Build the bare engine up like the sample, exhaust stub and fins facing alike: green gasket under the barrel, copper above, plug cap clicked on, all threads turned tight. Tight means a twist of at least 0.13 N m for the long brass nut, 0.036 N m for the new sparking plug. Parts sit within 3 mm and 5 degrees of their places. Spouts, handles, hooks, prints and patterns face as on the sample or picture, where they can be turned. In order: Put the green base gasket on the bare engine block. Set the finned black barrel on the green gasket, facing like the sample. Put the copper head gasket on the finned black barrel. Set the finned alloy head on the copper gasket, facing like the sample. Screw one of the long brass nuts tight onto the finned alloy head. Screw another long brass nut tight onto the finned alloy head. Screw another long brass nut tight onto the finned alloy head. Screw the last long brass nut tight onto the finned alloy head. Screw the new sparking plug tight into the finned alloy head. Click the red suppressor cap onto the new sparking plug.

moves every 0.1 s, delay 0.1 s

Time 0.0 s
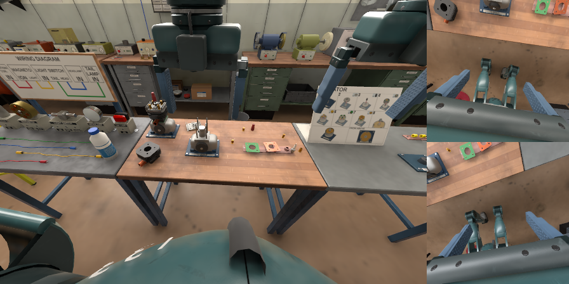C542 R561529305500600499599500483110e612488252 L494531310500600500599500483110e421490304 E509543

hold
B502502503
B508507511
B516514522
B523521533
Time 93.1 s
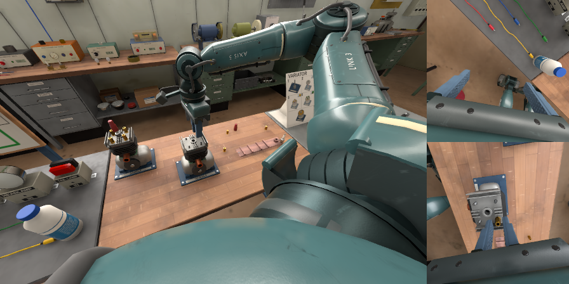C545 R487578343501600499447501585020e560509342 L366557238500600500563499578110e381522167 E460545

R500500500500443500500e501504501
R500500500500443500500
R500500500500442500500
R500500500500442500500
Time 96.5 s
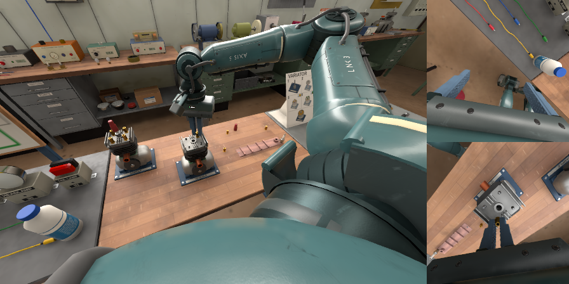C545 R487578343501600499403501525010e560510342 L366557238500600500563499578110e381522167 E460545

R501500501501557499500e499493498
R500500500501556500504
R500500499500546500500
R500500500500533500504
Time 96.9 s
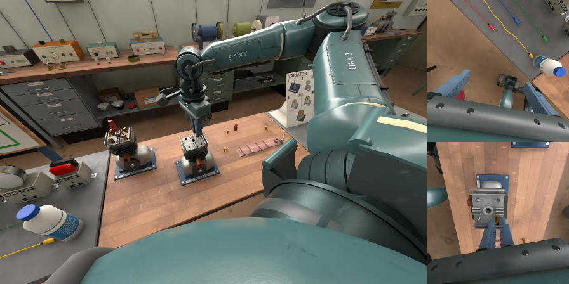C545 R487578344501600500451501587010e560508341 L366557238500600500563499578110e381522167 E460545

R500500500500518500500
hold
hold
hold
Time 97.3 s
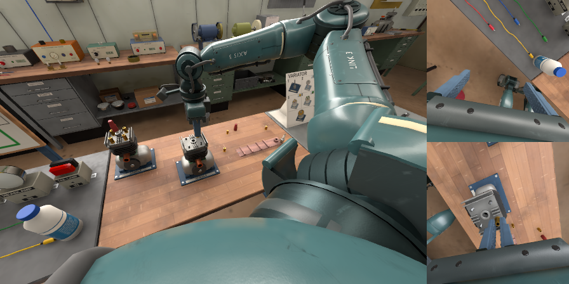C545 R487578343501600499479501598010e560508341 L366557238500600500563499578110e381522167 E460545

hold
R500500500500501500500
hold
hold
R500500500500501500510
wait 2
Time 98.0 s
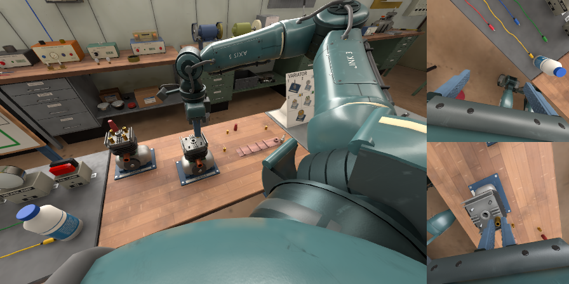C545 R487578343501600500480501598018e560508341 L366557238500600500563499578110e381522167 E460545

hold
R501498501499499500500
R504494503499497500500
R512496508500491500500
R524503516501483500500
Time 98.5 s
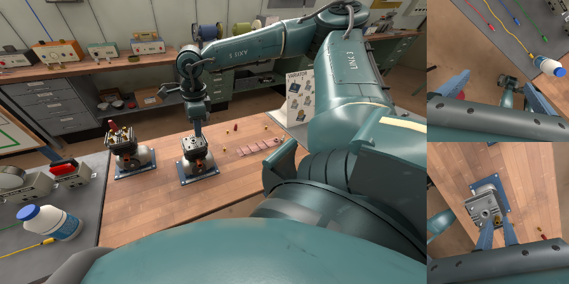C545 R488577344501600499479502598020e560508341 L366557238500600500563499578110e381522167 E460545

R535510523500474500500
R542514528500469500500
R545515530500467500503
R546515530501466500500e537531486
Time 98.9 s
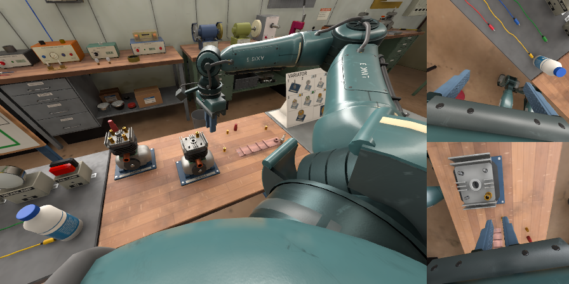C545 R501580352501600499448501585020e573515338 L366557238500600500563499578110e381522167 E460545

R545514530501465500500
R546515531501465500500
R546514531501465500500
R546515531500465499500
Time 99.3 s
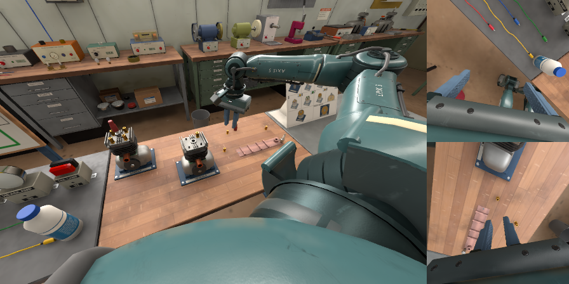C545 R520587365500600500414500551023e587527332 L366557238500600500563499578110e381522167 E460545

R545514531500465499500
R546515531501465500500
R545514530501465500500
R546515530501465500500
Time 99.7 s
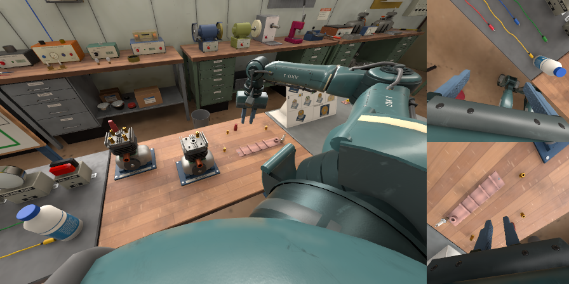C545 R539593377500600499400500504023e594532327 L366557238500600500563499578110e381522167 E460545

R545514531501465500503
R545514531501465500500
R542514529501466500500
R537515525501469499500
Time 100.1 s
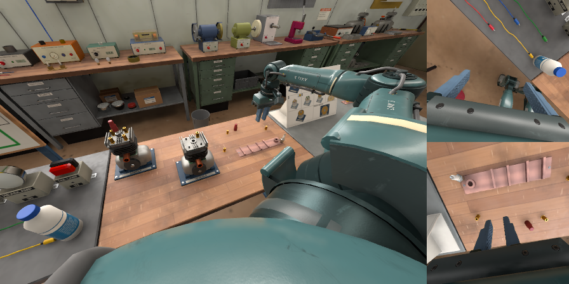C545 R559599390500600499410500456023e595533325 L366557238500600500563499578110e381522167 E460545

R526515519501475499500
R512514509501483500500
R503511503501491500500
hold
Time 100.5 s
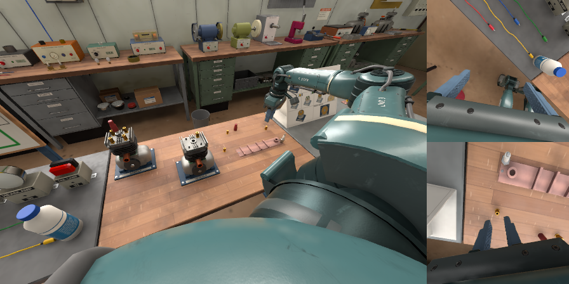C545 R570605397500600500432500427026e592533328 L366557238500600500563499578110e381522167 E460545

R499501500500499500500
hold
hold
R500502500500506500500
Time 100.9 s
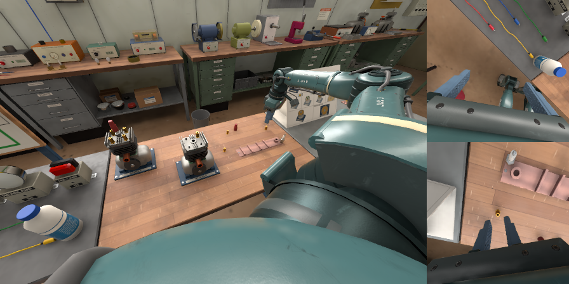C545 R570606397500600500434500425026e592533328 L366557238500600500563499578110e381522167 E460545

R500505500500514500500
R500509499500526500500
R500513499500536500500
R501516499500540501500
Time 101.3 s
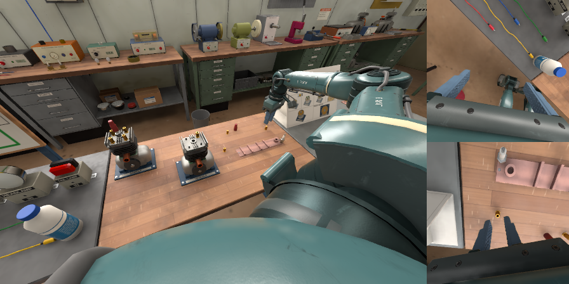C545 R570608397500600500421500439026e592533328 L366557238500600500563499578110e381522167 E460545

R501517499500538501500
R500514500499528500500
R500510500499517500500
R500505500500508500500
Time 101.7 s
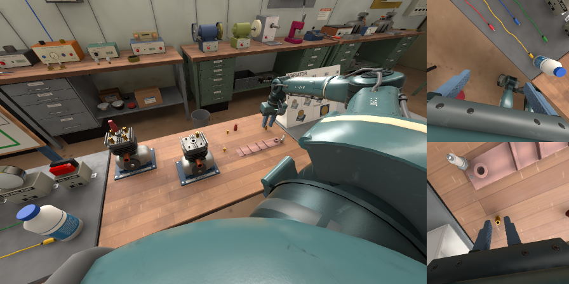C545 R571615397500600500401500486026e590534329 L366557238500600500563499578110e381522167 E460545

hold
hold
hold
R500501501
R500502501500500500494
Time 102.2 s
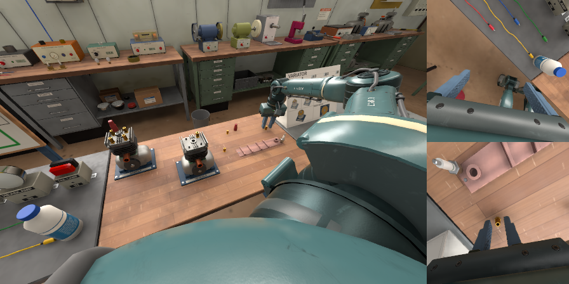C545 R571616397500600500400500493026e590534330 L366557238500600500563499578110e381522167 E460545

hold
R500500500500500500494
R500500500500500500494
R500500500500500500494
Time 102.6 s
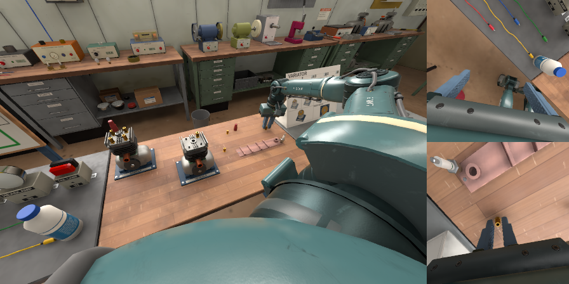C545 R571617397500600500400500493014e590534330 L366557238500600500563499578110e381522167 E460545

R500500500500500500495
R500500500500500500497
hold
R500500500500500500497
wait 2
R498496498500497500500
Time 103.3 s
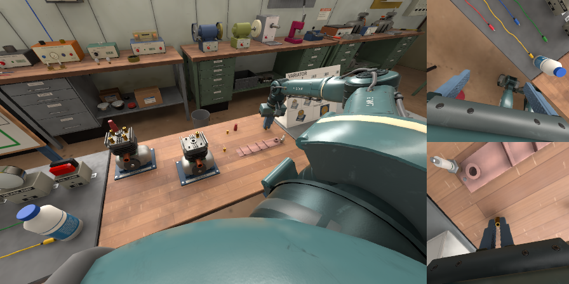C545 R571617397500600500400500493010e590534330 L366557238500600500563499578110e381522167 E460545

R495491495500491500500
R487488490500480500500
R480487484500469500500
R474485479500460500500
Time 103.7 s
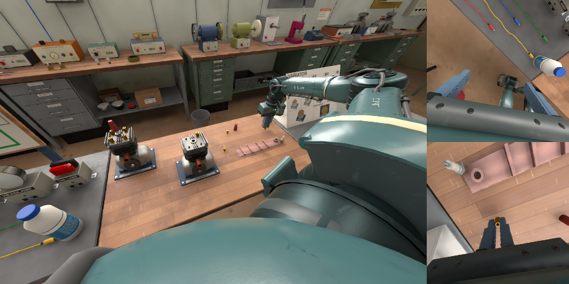C545 R567613394500600500404500473010e592534328 L366557238500600500563499578110e381522167 E460545

R472483476500454499500
R471483476500452499500
R470483476500453500500
R470483476500453500500
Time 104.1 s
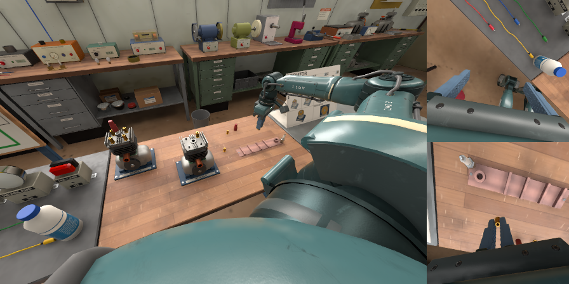C545 R555606385501600500440500420010e595534325 L366557238500600500563499578110e381522167 E460545

R470483476500452500500
R470483476500453500500
R470483476499453500500
R470484476499453500500
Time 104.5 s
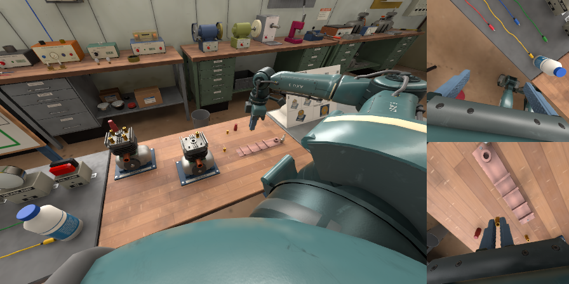C545 R542599375500600500504500400010e596534324 L366557238500600500563500578110e381522167 E460545

R470484476500453500500
R470483476500453500500
R471483476500453500500
R470483476499452500500e488490511 Le501500500
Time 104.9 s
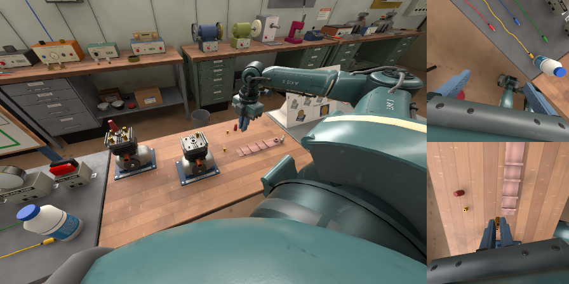C545 R529592365500600500567500425010e594533326 L366557238500600500563500578110e381522167 E460545

R470483476499453500500
R470482476500453500500
R471484475500452500500
R470484476500453500500
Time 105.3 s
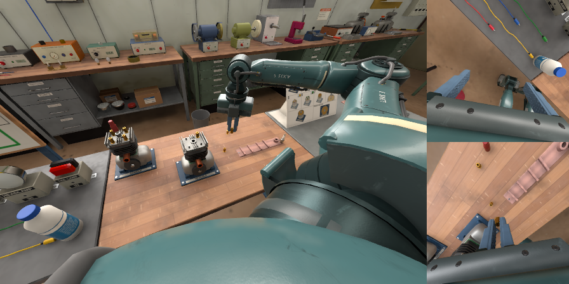C545 R517585355500600500599500485010e588529331 L366557238500600500563499578110e381522167 E460545

R470484476499453500500e477486514
R470483476499452500500e476483513
R470482476500452500500
R470483475500452500500
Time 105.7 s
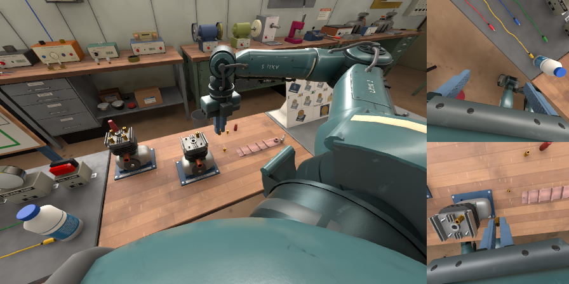C545 R504577345501600499586500551010e580524337 L366557238500600500563500578110e381522167 E460545

R471484476500454500500
R474488479499456501500
R478493483499459501500e477491507
R487502491500470500500e486495504
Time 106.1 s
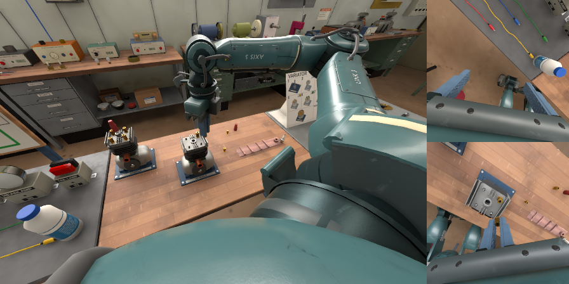C545 R493572336501600499536501593010e568519342 L366557238500600500563499578110e381522167 E460545

R495507497500482500500
R500506500500492500500
hold
R500501500
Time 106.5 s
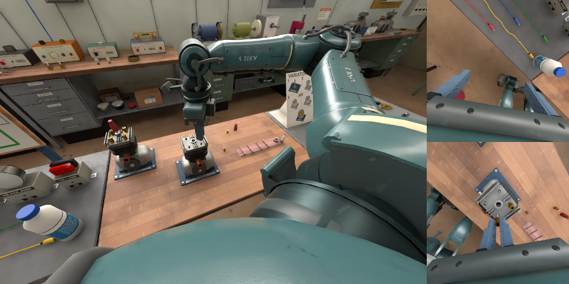C545 R490573334501600499513501599010e564518343 L366556238500600500563500578110e381522167 E460545

hold
hold
hold
R501503499
R501506499
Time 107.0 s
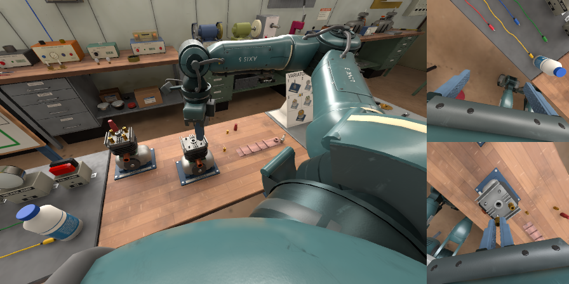C545 R490573334501600499513501599010e564518343 L366556238500600500563499578110e381522167 E460545

R501507499
R500507500
R500507500
R500506500
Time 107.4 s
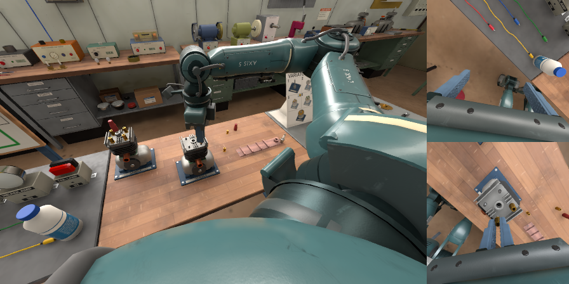C545 R490576334501600499513501599010e564519343 L366556238500600500563499578110e381522167 E460545

R500503500
R500501500
hold
hold
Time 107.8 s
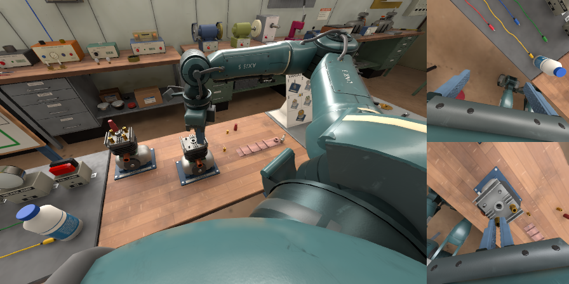C545 R490578334501600499514501599010e564519343 L366556238500600500563499578110e381522167 E460545

R500500500500514500497
R500500500500530500500
R500500500500545500500e500495499
R500500500500553500500
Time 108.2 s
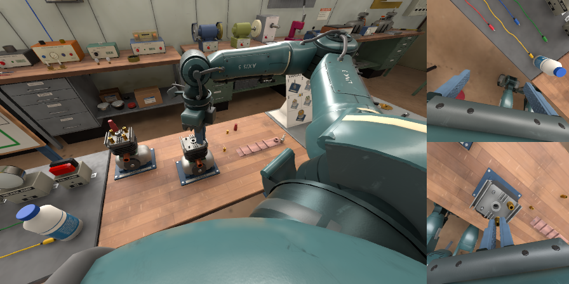C545 R490578334501600499540500592009e564520343 L366556238500600500563499578110e381522167 E460545

R500500499500557499500
R500500499500558499500
R500500499500558500500e499496499
R500500500500558500500
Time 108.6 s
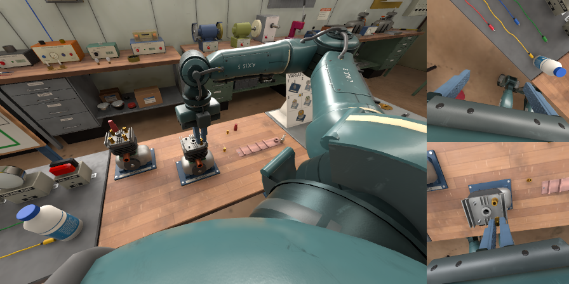C545 R490578334501600499594499533009e564518343 L366557238500600500563499578110e381522167 E460545

R500500500500558500500
R500500500500558499500
R500500500500558499500e499494499
R499500500500559500500
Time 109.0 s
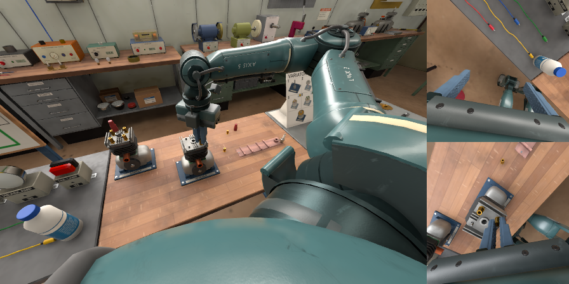C545 R490578334501600499588498453009e564517343 L366557238500600500563499578110e381522167 E460545

R499500500500559500500
R500500500500557499500
R500500500500558499500e499495499
R500500500500558499500
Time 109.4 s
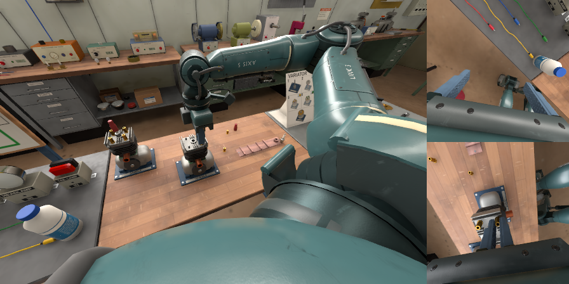C545 R490578334501600499524499403009e564516342 L366557238500600500563499578110e381522167 E460545

R500500500500558499500
R500500500500558499500e499494499
R500500500501559499500
R500500501501558499500
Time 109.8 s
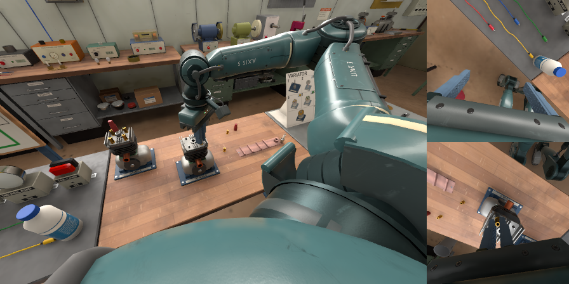C545 R490578334501600499444500417009e564514342 L366556238500600500563499578110e381522167 E460545

R500500501500558500500
R500500500500558500500e501496499
R500500500500558499500
R501500500500558499500
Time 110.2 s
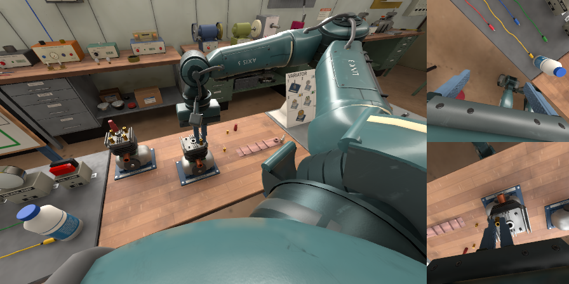C545 R490578334501600499401501486009e564513342 L366557238500600500563499578110e381522167 E460545

R501500500501558500500e500495498
R501500500501558499500
R501500500500558499500
R501500500500555499500e500496499
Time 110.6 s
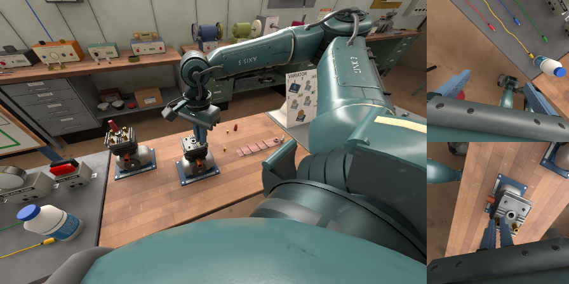C545 R490578334501600499423501564009e564511341 L366557238500600500563499578110e381522167 E460545

R501500500500539499500
R501500500500522499500
R501500500500512500500
R500500500500510500500e499494498
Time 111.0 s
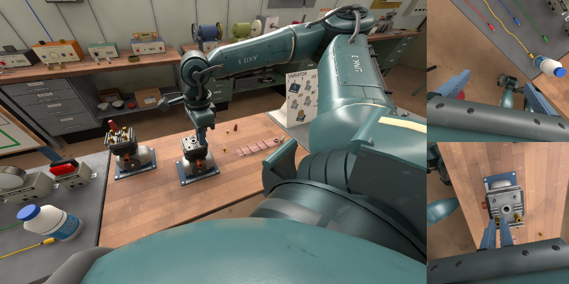C545 R491578334501600499462501593009e564510341 L366557238500600500563499578110e381522167 E460545

R500500500500510499500e497488497
R499501497499508499500e490470491
R500500498500509499500e484447479
R501500500500507500500e486453479
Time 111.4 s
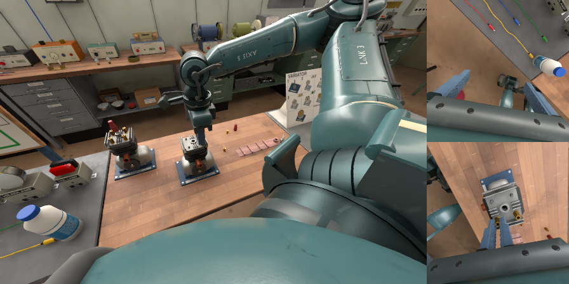C545 R490578334501600499475502597009e562504339 L366557238500600500563500578110e381522167 E460545

R501500500500504500500
hold
hold
R501500500500497499511
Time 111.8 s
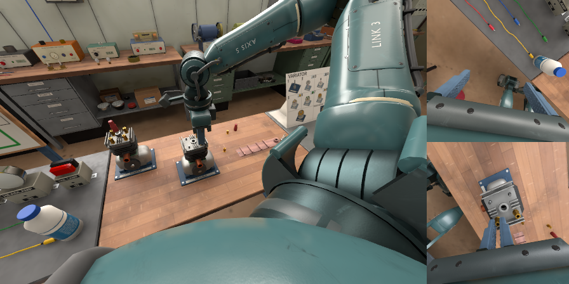C545 R490578334501600499481501598009e558492334 L366557238500600500563499578110e381522167 E460545

R501500500500494500500e503507503
R500500500500486500500e506517508
R499500500500476500500e508525512
R499500500500462500500e509535515
